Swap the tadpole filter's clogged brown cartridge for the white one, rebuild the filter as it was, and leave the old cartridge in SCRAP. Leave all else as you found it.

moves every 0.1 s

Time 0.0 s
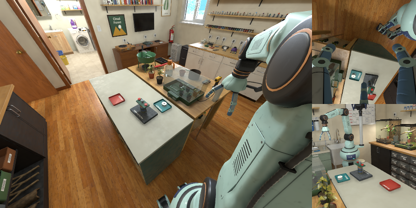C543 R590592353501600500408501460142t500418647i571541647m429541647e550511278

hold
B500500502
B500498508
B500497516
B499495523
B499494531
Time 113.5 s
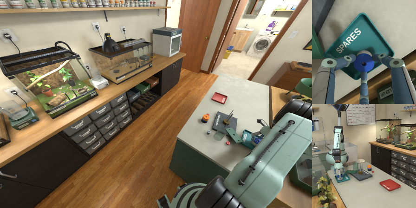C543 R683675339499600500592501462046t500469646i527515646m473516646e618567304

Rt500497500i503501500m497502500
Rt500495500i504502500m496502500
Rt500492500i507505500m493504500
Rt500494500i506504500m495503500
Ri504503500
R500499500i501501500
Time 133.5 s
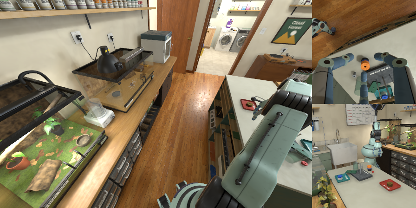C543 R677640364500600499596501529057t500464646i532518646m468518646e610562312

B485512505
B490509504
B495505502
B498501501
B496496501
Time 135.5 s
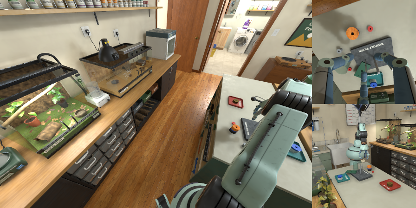C543 R677640364500600499596501529057t500464646i532518646m468518646e610562311

B452461518
B452461517
B454462517
B455463517
B457465516
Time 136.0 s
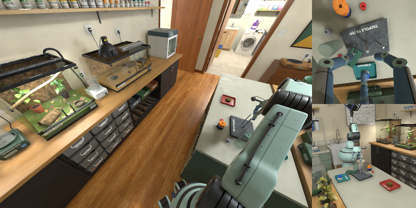C543 R676640364500600499596501529057t500464646i532518646m468518646e609562312

B459467515
B461469514
B464471513
B467474512
B472477510
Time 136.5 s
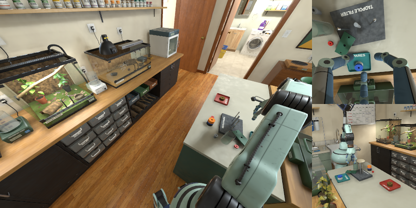C543 R676640364499600499596501529057t500464646i532518646m468518646e609562312

B475480509
B479483508
B484487506
B489491504
B493494503
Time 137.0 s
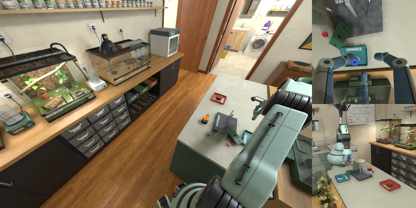C543 R676640364499600499596501529057t500464646i532518646m468518646e609562312

hold
hold
hold
hold
hold
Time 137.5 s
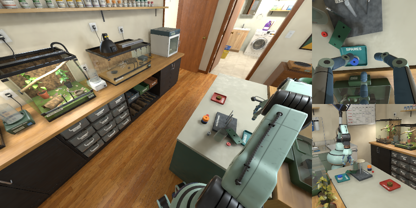C543 R677640364500600499596501529057t500464646i532518646m468518646e610562311

hold
hold
hold
R502504494500495500500t500497500i502502500m498502500
R504509486500488500500
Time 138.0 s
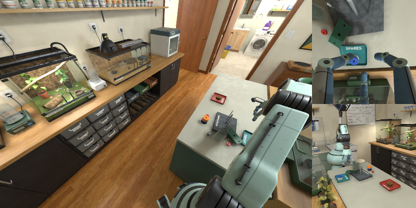C543 R677641362500600499594501534060t500462646i533519646m467519646e610561311

R506515476500479500500
R508520468500471500500
R509526464500467500500
R509529464500465500500
R507531469500465500500
